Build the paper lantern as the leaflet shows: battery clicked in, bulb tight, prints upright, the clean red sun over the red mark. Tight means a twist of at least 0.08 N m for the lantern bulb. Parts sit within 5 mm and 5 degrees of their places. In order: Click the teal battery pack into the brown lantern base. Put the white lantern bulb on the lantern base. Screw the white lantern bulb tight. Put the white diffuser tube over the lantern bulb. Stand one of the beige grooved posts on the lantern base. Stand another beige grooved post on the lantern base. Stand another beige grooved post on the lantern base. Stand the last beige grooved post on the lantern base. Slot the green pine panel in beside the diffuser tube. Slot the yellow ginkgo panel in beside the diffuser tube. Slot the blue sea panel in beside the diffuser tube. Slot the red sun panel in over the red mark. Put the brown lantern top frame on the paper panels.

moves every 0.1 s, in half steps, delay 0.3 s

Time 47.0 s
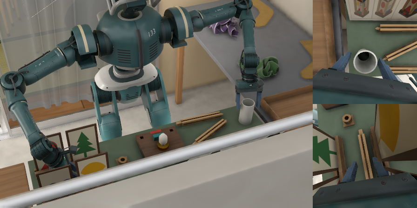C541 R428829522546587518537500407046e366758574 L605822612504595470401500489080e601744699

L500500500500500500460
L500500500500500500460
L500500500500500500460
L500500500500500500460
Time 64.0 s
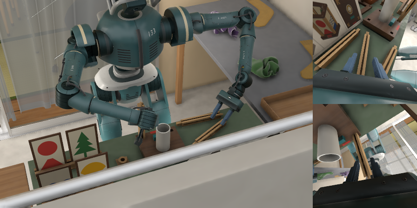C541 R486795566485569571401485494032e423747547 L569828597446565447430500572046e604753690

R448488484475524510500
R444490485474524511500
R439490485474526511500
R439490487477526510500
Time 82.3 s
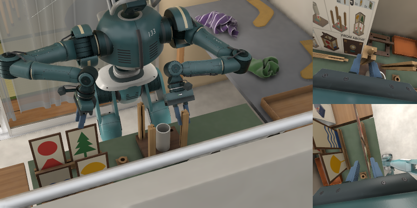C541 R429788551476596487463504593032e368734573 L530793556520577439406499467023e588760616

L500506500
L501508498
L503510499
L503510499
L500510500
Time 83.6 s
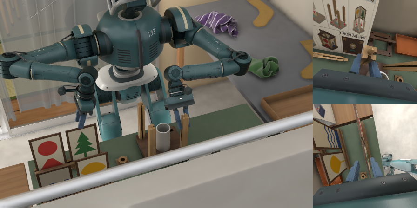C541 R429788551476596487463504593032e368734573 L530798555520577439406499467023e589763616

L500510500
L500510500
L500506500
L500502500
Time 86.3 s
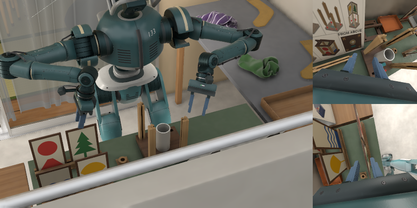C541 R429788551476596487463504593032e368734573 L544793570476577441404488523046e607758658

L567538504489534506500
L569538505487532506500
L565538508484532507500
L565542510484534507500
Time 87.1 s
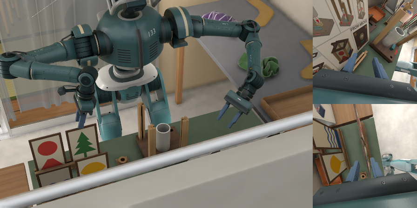C541 R429788551476596487463504593032e368734573 L573809573440563451428485568046e607760673

L538550512484532502500
L526544510484528502500
L514538508487524501500
L507526505492516499500
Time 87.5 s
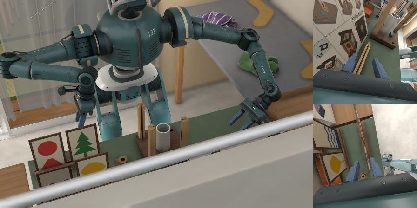C541 R429788551476596487463504593032e368734573 L585820576426555460448491585046e606768666

L502512501
hold
L500500500500500500500
hold
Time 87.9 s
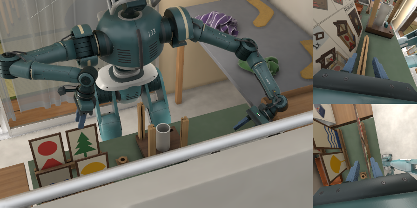C541 R429788551476596487463504593032e368734573 L589828577419550469464499593046e603775658

hold
L502524501
L503546499
L501550498
L502542501
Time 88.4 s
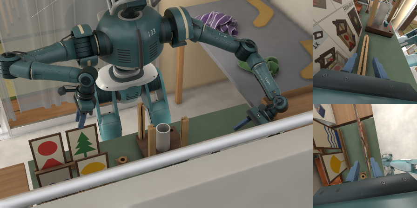C541 R429788551476596487463504593032e368734573 L589828577419550469464500593046e603775658

L502524501
L500508500
hold
L498502499502500501460
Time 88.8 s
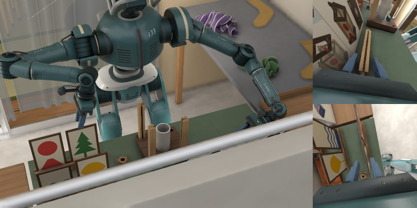C541 R429788551476596487463504593032e368734573 L589838578419550469464500593046e601779654

L498502499502500501460
L500502500501500503460
L500500500501500503463
hold
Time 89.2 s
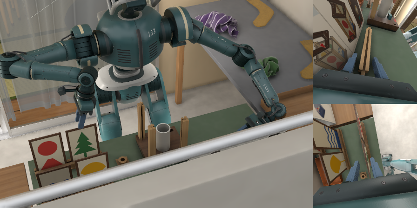C541 R429788551476596487463504593032e368734573 L590839578420551469464500593041e601780654

hold
hold
hold
L492458503510506497500
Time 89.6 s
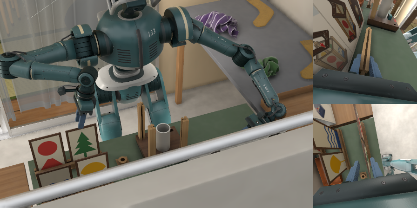C541 R429788551476596487463504593032e368734573 L590839578419550469463500593023e601780654

L483416506520512493500e522446509
L467402507525516486500
L450410507524516483500
L438418504520516482500
L432422504517516483500
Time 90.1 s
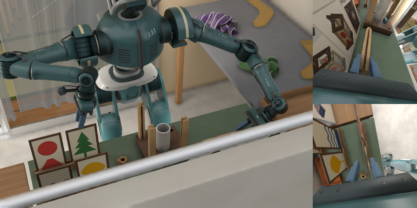C541 R429788551476596487463504593032e368734573 L587827578420556478469492595023e603774656

L426428504515514482500
L423432505512512479500
L423434505510510478500
L421436504508508479500
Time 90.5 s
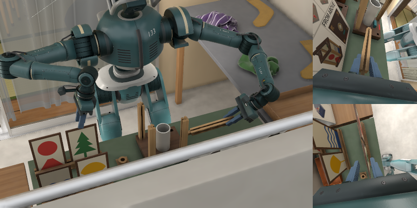C541 R429788551476596487463504593032e368734573 L573809579428569497478481596023e606765655

L418440507506508479500
L417442509507508477500e490466449
L417444511506508474500e483462438
L417450511504508472500e477462431
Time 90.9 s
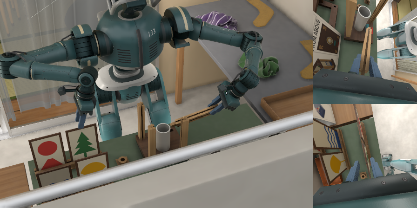C541 R429788551475596487463504593032e368734573 L556795580441580507482478596023e606759649

L417460515503506469500e469460424
L421468515503506465500e460456420
L434478515503504465500e454454424
L447490514503502465500
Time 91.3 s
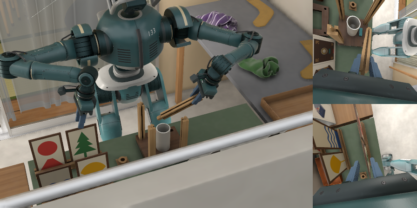C541 R429788551476596487463504593032e368734573 L537783582460590514483478596023e602751636

R500498500 L458498514501502464500
L466504510499500463500
L476510508499498463500e444446455
L483512506499498463500e444426468
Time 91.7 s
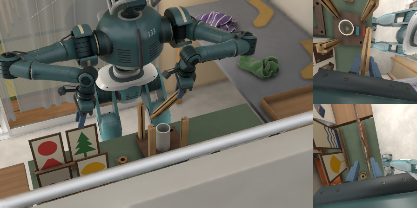C541 R429788551475596487463504593032e368734573 L523779585486598516481481596023e592741620

L490514505498496465500e442432473
L496516505498496465500e439444474
L500516504499494463500e434446477
L501516503498494465500e433450480
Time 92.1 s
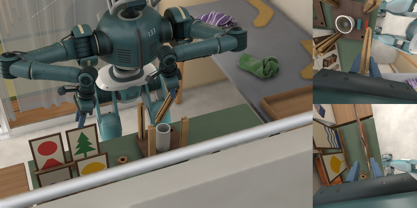C541 R429788551475596487463504593032e368734573 L518782587515598516475488596023e580729610

L502514501499494470500e440464483
L504510500498496478500e455476489
L504506500498498489500e476488495
hold
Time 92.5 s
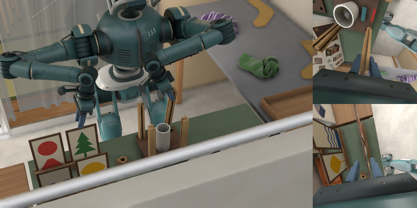C541 R429788551476596487463504593032e368734573 L517786588540590516469496595023e566717605

hold
hold
hold
L498502499503500499500
L498506499
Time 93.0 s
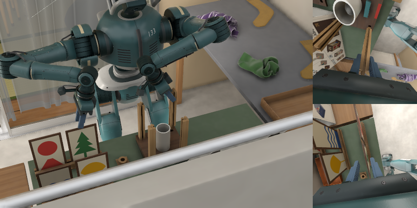C541 R429788551476596487463504593032e368734573 L518787588546587516468500595023e560714603

L497510501
L498510499
L498510499
L500510500
L500510500
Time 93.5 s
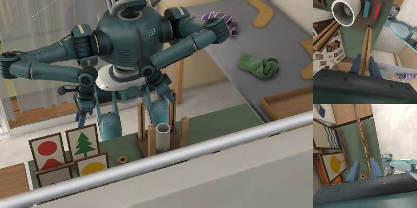C541 R429788551476596487463504593032e368734573 L518788588547587517468499595023e559715602

L500510500
L500510500
L500510500
L500510500
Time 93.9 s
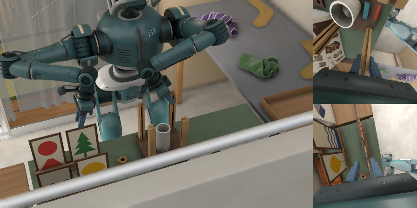C541 R429788551476596487463504593032e368734573 L517790588547587517467499595023e559716602

L500510500
L500510500
L500510500
L500510500
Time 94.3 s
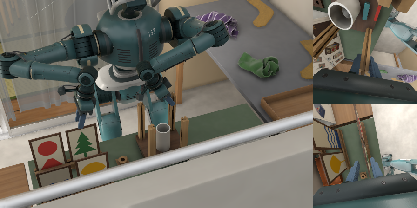C541 R429788551476596487463504593032e368734573 L517792588547587517468499595023e559718601

L500510500
L500508500
hold
hold
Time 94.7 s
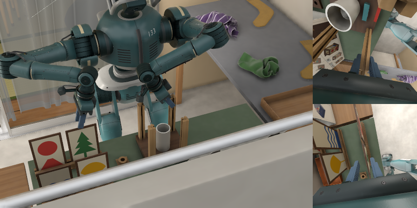C541 R429788551476596487463504593032e368734573 L517795588547587517468499595023e558719600

L500500500
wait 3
L500500500500500500519
hold
hold
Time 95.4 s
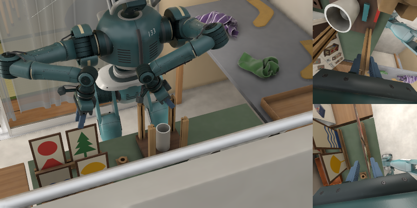C541 R429788551476596487463504593032e368734573 L517795588547587517468499595023e558719600

hold
L496486499499500502500
L485450494500500506500
L489426496499502513500
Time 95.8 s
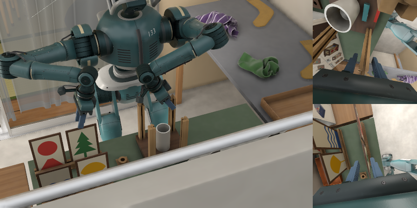C541 R429788551476596487463504593032e368734573 L517795588547587517468499595042e558719600

L522430504498504521500
R502500501499500502500 L559450514497506529500
L581478518497508531500
L587500518496508528500
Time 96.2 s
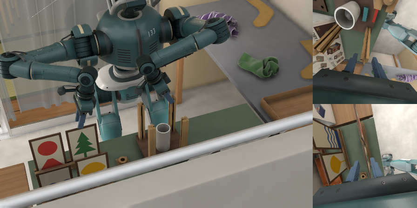C541 R429788551476596487463504593032e368734573 L516784587541590516469497595042e560715603

L588514517496508526500
L586520516496508526500e588546600
L587526514494508528500e578552609
L587530514494510528500e563558610
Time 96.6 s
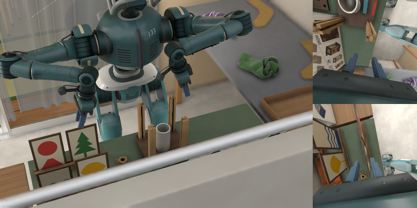C541 R429788551475596486463504593032e368734572 L534780591520597511475495597042e585718620

L585532513494510526500e550560609
L585532513494510526500e533554603
L585530513494510526500e521544596
L587530514493510525500
